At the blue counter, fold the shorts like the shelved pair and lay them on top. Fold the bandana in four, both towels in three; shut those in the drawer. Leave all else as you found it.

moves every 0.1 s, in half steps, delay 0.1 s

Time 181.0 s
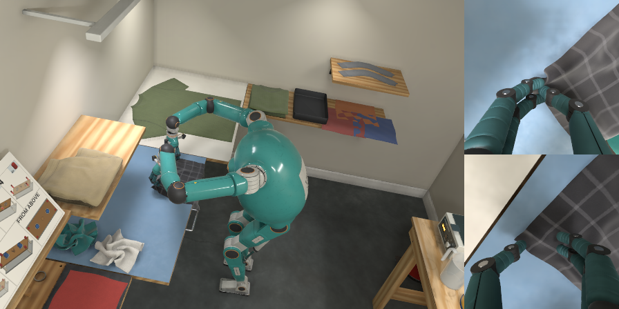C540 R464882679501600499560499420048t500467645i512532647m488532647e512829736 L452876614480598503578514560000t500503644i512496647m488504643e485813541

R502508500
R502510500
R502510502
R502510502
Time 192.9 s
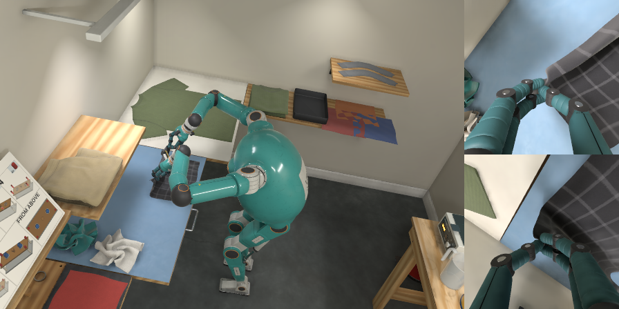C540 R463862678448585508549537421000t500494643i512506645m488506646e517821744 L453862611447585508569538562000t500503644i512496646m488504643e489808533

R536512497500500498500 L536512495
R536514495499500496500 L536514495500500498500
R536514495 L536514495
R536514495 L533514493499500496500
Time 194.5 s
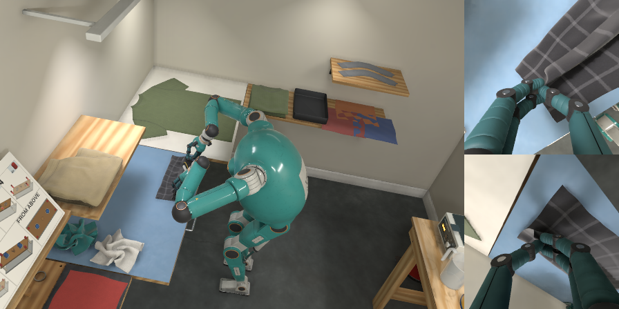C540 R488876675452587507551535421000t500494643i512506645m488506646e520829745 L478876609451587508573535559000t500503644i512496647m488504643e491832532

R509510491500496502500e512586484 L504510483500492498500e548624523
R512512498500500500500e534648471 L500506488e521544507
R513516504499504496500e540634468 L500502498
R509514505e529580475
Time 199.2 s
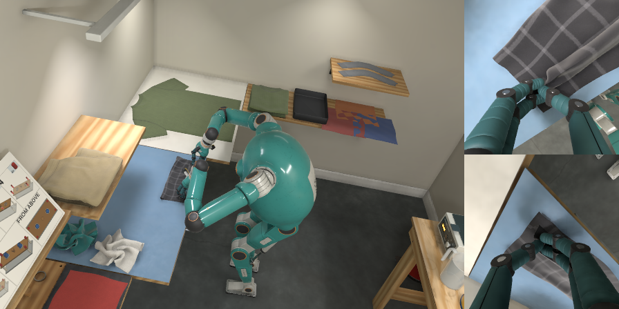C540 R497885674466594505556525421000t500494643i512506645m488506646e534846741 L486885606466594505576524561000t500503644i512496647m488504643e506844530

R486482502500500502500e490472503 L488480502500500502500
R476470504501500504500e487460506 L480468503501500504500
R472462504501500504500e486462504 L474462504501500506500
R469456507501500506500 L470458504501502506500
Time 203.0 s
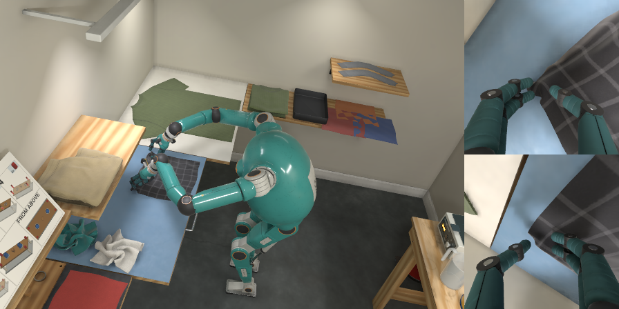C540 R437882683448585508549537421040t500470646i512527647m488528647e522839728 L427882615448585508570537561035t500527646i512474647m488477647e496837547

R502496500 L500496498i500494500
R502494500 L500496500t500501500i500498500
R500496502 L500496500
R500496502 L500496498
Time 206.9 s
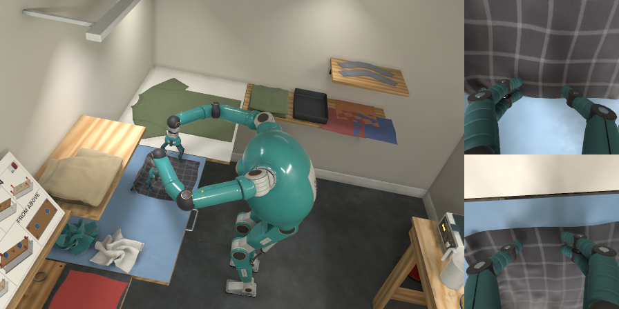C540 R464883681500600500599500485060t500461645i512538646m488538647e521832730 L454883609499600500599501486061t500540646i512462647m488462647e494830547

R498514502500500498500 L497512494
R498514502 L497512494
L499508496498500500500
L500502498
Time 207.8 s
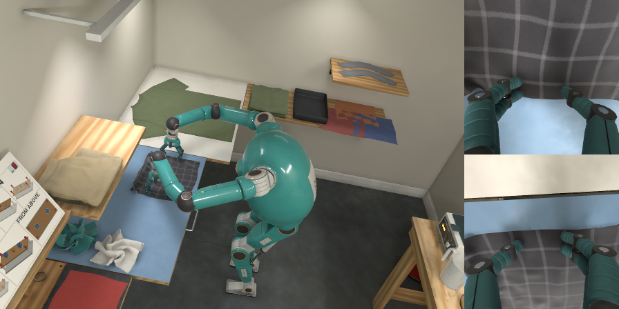C540 R464886682501600500599499485060t500461645i512538646m488538647e521834729 L454886608499600500599501486061t500540646i512462647m488462647e495831546

R500508500 L500508500
R500508500 L500508500
R500510500 L500510500
L500512500
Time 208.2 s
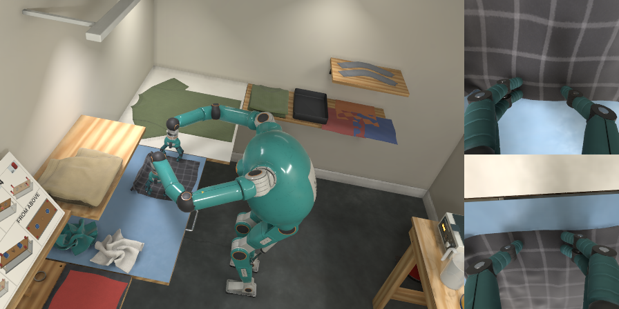C540 R464886682500600500599500485060t500461645i512538646m488538646e521834729 L454887608499600500599501486061t500540646i512462647m488462647e495831546

R500508500
Ri500500501 L500510500t500499500
hold
Rt500499501
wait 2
Rt500505500i500495500m500495500 L500508500t500495500i500505500m500505500
hold
Rm500495500 Lt500495500
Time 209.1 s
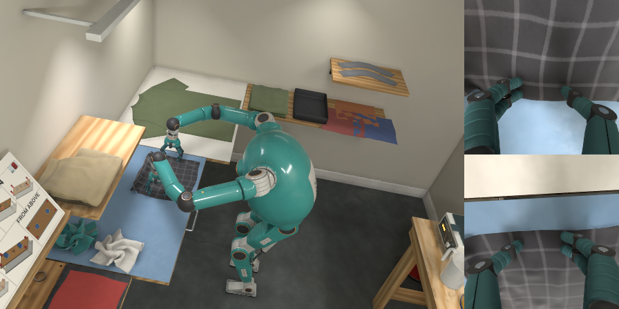C540 R464886682500600500599500485058t500462646i512537647m488536647e521834729 L454887608499600500599501486058t500538645i512463647m488463646e495831546

R500508500t500505500i500495500m500495500 Lt500495500i500505500m500505500
Rt500505500i500495500m500495500 Lt500495500i500505500m500505500
Rt500505500i500495500m500495500 Lt500495500i500505500m500505500
Rt500505500i500495500m500495500 Lt500495500i500505500m500505500
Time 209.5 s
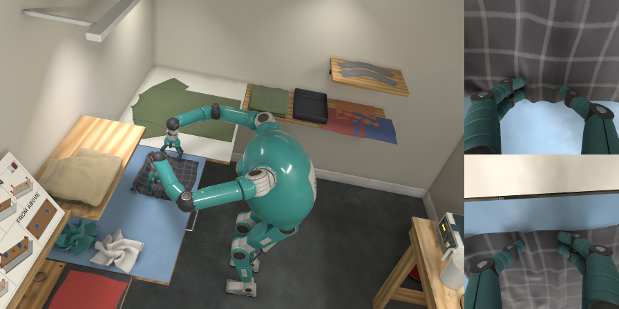C540 R464886681500600500599500485050t500466645i512533646m488532647e521834729 L454887608499600500599501486050t500535645i512467647m488467646e495831546

Rt500505500i500495500m500495500 Lt500495500i500505500m500505500
Rt500505500i500495500m500495500 Lt500495500i500505500m500505500
Rt500505500i500495500m500495500 L500510498t500495500i500505500m500505500
Rt500505500i500495500m500495500 Lt500495500i500505500m500505500
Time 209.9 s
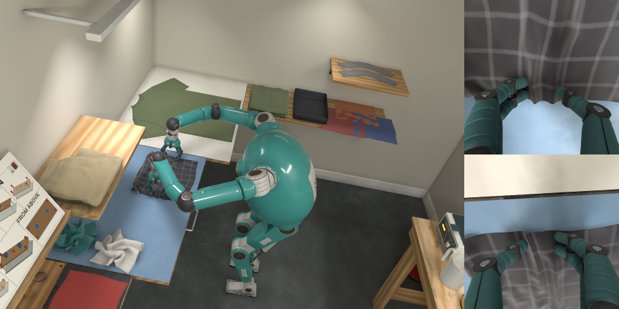C540 R464886681500600500599500485039t500470645i512527646m488526647e521834729 L454887608499600500599501486040t500530645i512473647m488473646e495831546

Rt500505500i500495500m500495500 Lt500495500i500505500m500505500
Rt500505500i500496500m500495500 Lt500495500i500505500m500504500
Rt500505500i500496500m500495500 Lt500495500i500505500m500504500
Rt500505500i500496500m500495500 L498508500i500505500m500504500
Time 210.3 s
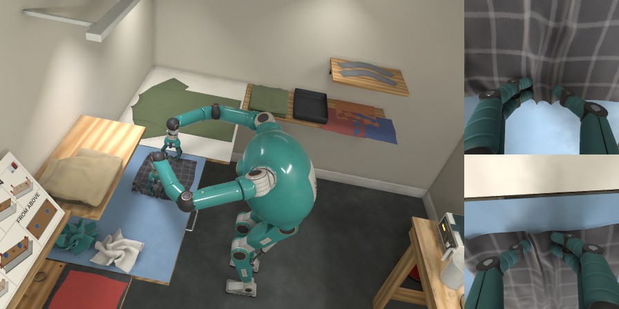C540 R464886681500600500599500485030t500475645i512522646m488521647e521834729 L454887608499600500599500486031t500526645i512478646m488478646e495831546

Rt500504500i500496500m500495500 Lt500496500i500505500m500504500
Rt500504500i500496500m500495500 Lt500496500i500505500m500504500
Rt500504500i500496500m500495500 L500510498t500496500i500505500m500504500
R500510500t500504500i500496500m500495500 Lt500496500i500504500m500504500
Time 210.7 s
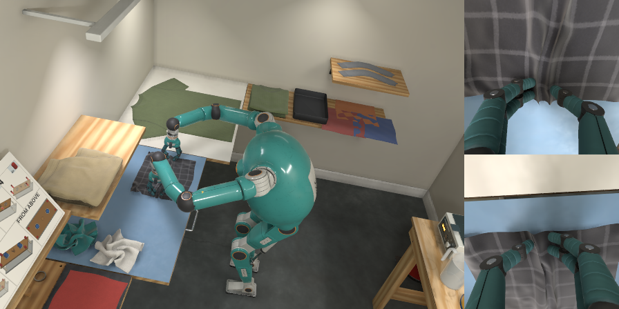C540 R464886681500600500599500485020t500480645i512517646m488516646e521834729 L454887608499600500599501486022t500521645i512483646m488482646e495831546

Rt500504500i500496500m500495500 Lt500496500i500504500m500504500
Rt500504500i500496500m500495500 Li500504500m500504500
Ri500496500m500496500 Lt500497501i500504501m500504501
R502508502t500503501i500496501m500496501 Lt500497501i500504501m500504501
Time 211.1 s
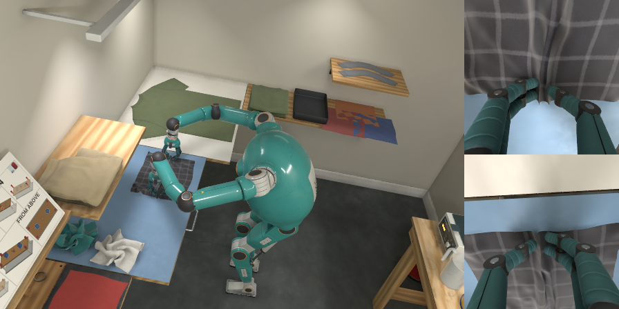C540 R464886681500600499599500485009t500485645i512512646m488510646e521834729 L454887608499600500599501486012t500517645i512488646m488487646e495831546

Rt500503501i500496501m500496501 Lt500497500i500505500m500504500
Rt500504500i500496500m500495500 Lt500496500i500506500m500505500
R498510502t500505500i500495500m500494500 Lt500496500i500505500m500505500
Rt500505500i500494500m500494500 L500508500t500496500i500505500m500505500
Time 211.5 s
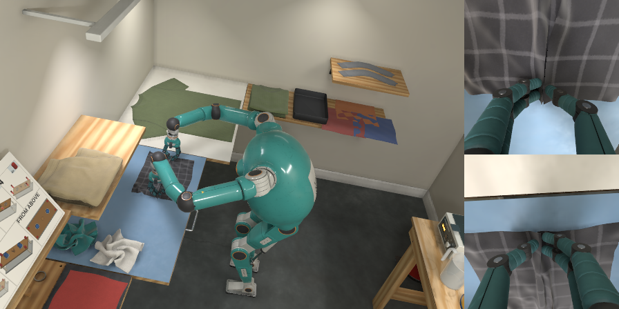C540 R464886681500600499599500486002t500488646i512508647m488506647e521834729 L454887608499600500599501486004t500513645i512493647m488492647e495831546

Rt500499500m500499500 Lt500501500i500506500m500505500
R500510502t500500499i500493499m500499499 Lt500501500m500506500
Rt500508497i500494497m500493497 Lt500497499i500503499m500503499
R498508502t500514494i500491495m500489495 Lt500489496i500506496m500506496
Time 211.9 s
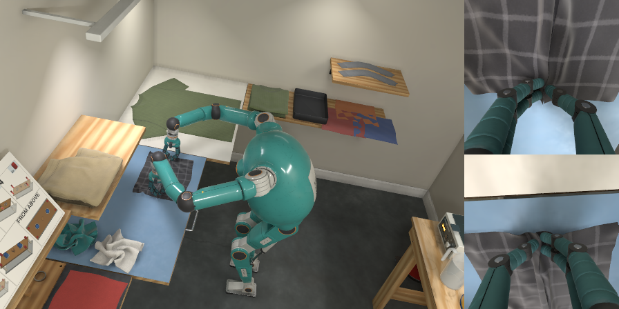C540 R464886681500600499599500486001t500487646i512505647m488505648e521834729 L454887608499600500599501486002t500515646i512497648m488495647e495831546

Rt500519492i500488494m500485493 Lt500483493i500510494m500510494
R500508500 L500510498t500483493i500512494m500511494
Ri500489495
hold
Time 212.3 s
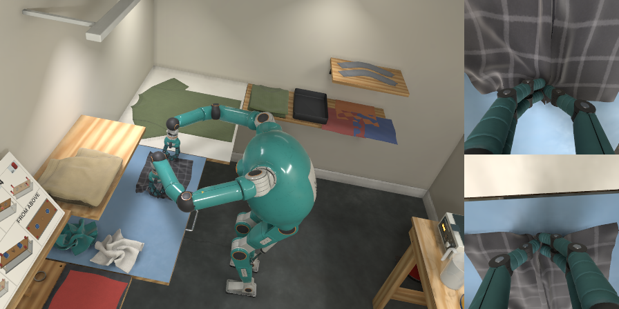C540 R464886681500600499599500486000t500489645i512504646m488504647e521834729 L454887608499600500599501486000t500511645i512498646m488496646e495831546

hold
R500510502
hold
L500510498
hold
hold
hold
hold
R500508500
hold
hold
R500510502
hold
hold
R500508502
hold
hold
R500510502
hold
hold
hold
hold
R500508502
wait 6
R504496501502500500500 L500496498500500502500
R506482501502500502500 L503482495
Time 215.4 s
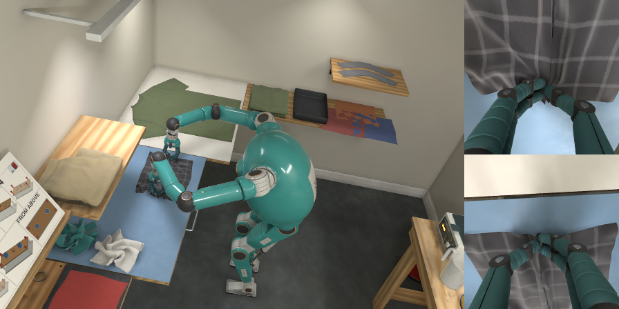C540 R464886681500600499599500486000t500489645i512504646m488504647e521834729 L454887608499600500599501486000t500511645i512498646m488496646e495831546

R506462501503500506500 L505462495501500506500
R510448502503500508500 L509448495501500508500
R514444502501500508500 L514442496501500508500
R516446500501500508500 L516444496501500508500
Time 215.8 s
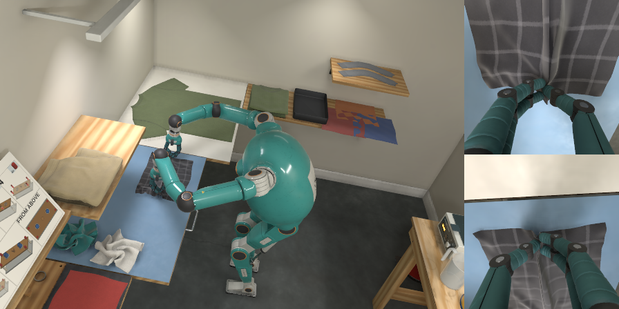C540 R465879681496600501599504486000t500490645i512504646m488504647e521831731 L455880608495600501599505486000t500510645i512498646m488498645e495828543

R520446499501500510500 L517446493501500508500
R522446499501500510500 L521446493501500510500
R524446500503500510500 L523446494501500510500
R524446498503500510500e509460519 L523446494500500510500
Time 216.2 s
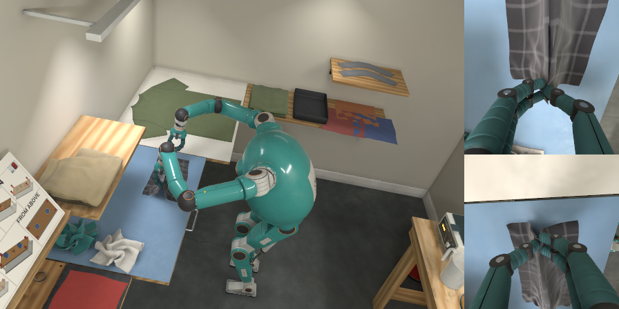C540 R470867681489599502598511486000t500490645i512504646m488504647e523826735 L459867607488599502598512486000t500510645i512498646m488498645e496822539

R524446498501502510500e511450521 L525446494500500510500
R526448498501502510500e511458517 L527450494501500510500
R530450497501500506500e510462513 L529450492
R532452497e510452511 L533452491e508454487
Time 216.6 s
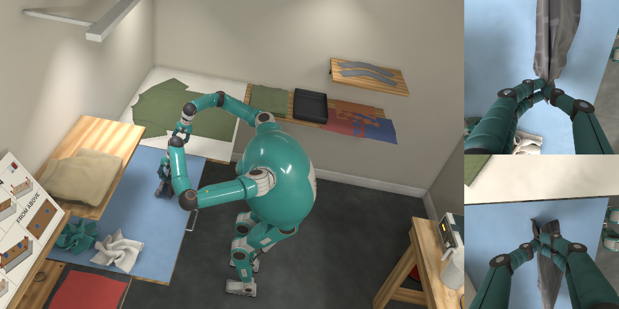C540 R475855680481598503597520486000t500490645i512504646m488504647e525817739 L464856606480598503597520486000t500510645i512498646m488498645e497817536

R534452499e511454508 L535452493e508448487
R534454497e511456508 L535456493
R528464498e511456506 L529464494e507468495
R520474499e509470505 L521476493e509466493
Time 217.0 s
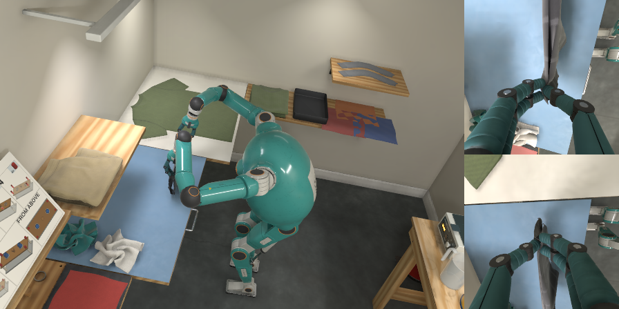C540 R483844679480598503597521487000t500490645i512504646m488504647e528805741 L472844605479598504597521486000t500510645i512498646m488498645e499806533

R512486500 L510486497e506476497
hold
hold
hold
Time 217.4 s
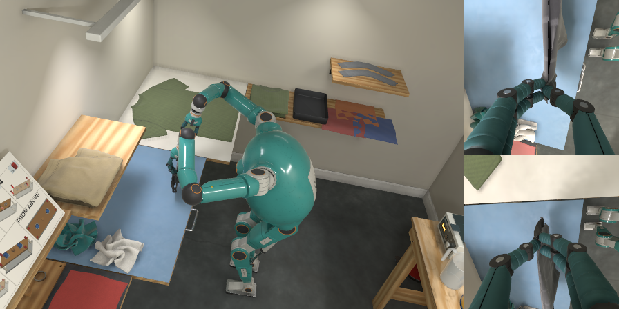C540 R485841678480598503597520487000t500490645i512504646m488504647e528803741 L474842605479598503597521486000t500510645i512498646m488498645e500804532

hold
hold
hold
hold
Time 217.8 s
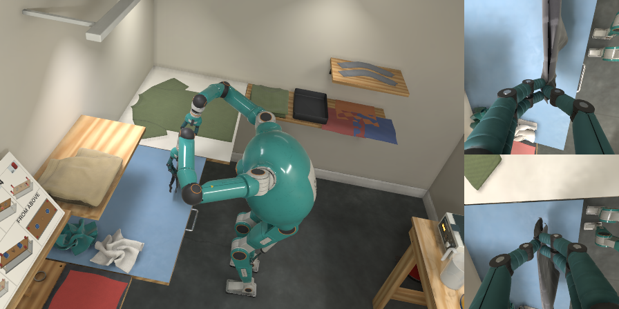C540 R485841678480598503597520487000t500490645i512504646m488504647e528803741 L474842605480598503597521486000t500510645i512498646m488498645e500803532

hold
R508500501500500498500 L512500496498500498500
R522500499499502496500 L523502494497500494500
R536502499499502492500 L535500493499500492500
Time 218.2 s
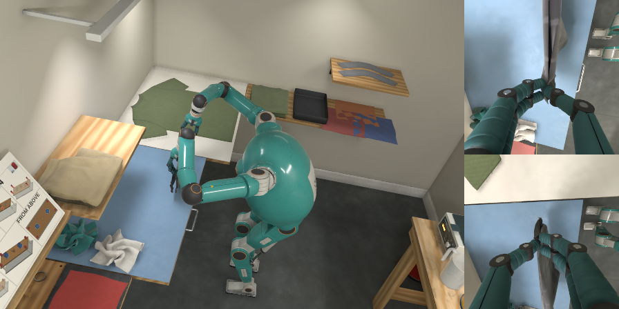C540 R486841678481598503597520487000t500490645i512504646m488504647e528803741 L475842605480598503597520486000t500510645i512498646m488498645e500803532

R544502497500500488500 L545502491498500488500
R548502495500500488500 L551502492496500488500
R550502494498502488500e511484508 L551502492496500486500
R550504494498502488500e516472510 L551504490496500486500
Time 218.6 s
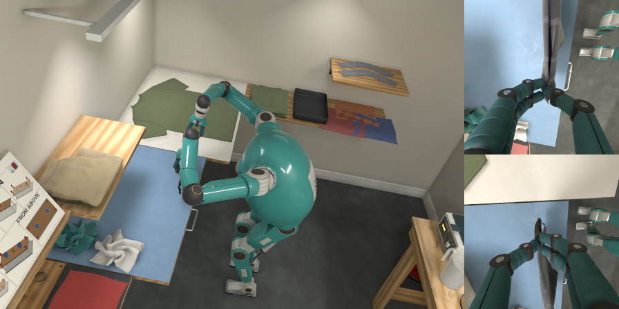C540 R495841677487599503598513486000t500490645i512504646m488504647e529803742 L485842604487599502598513486000t500510645i512498646m488498645e501803531

R550506494498500486500 L551506490498500486500
R550510494498500486500 L549510491498500488500
R550512494498500486500 L549514491498500488500
R550514494498502486500 L549516491496500486500e505498491
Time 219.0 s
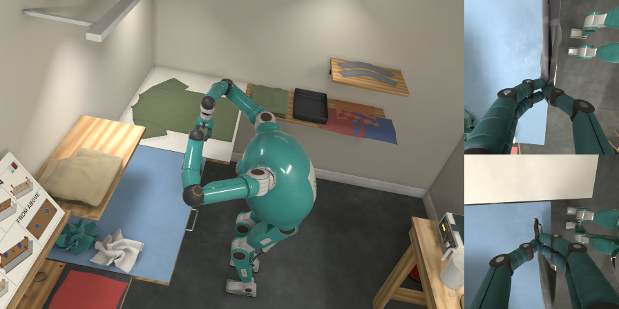C540 R506843675496600501599504486000t500490645i512504646m488504647e531800744 L496843602496600501599504486000t500510645i512498646m488498645e501803530

R548518495498502488500 L547518491496500486500
R542526496498500488500 L541526492498500488500
R534536497499500490500 L535536493498500488500
R522544499501500492500 L521544495
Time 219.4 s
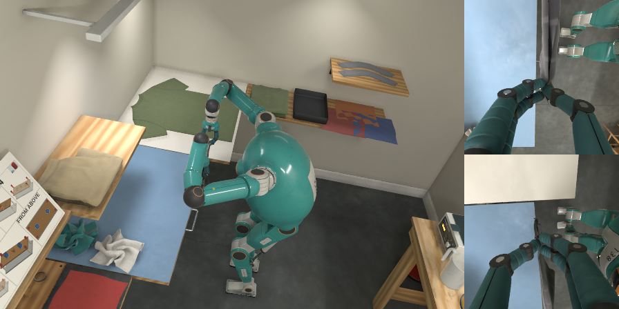C540 R516847674504600499599496485000t500490645i512504647m488504647e532802745 L506847601504600499599496486000t500510645i512498646m488498645e502804528

R510550500 L510550497499500496500
R504554501 L504554497
R502552502500500498500 L504552497500500498500
R502542502e503518506 L502542498
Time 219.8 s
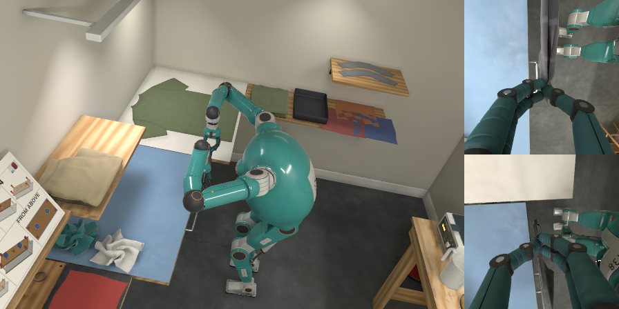C540 R519857673508600500599492486000t500490645i512504647m488504647e532807745 L509858600507600499599493486000t500510645i512498646m488498645e502810527

R500530502 L502532498500500498500
R500516502
L500508498
R500502502
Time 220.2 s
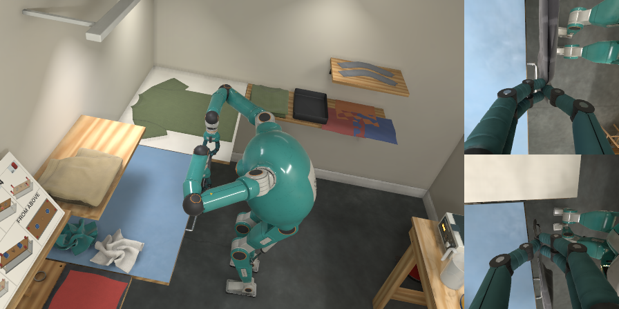C540 R519864673508600499599492486000t500490645i512504647m488504647e532810746 L509864600508600499599492486000t500510645i512498646m488498645e502814527

hold
hold
R494506503 L494504499
R486512504500500502500 L486510500498500502500
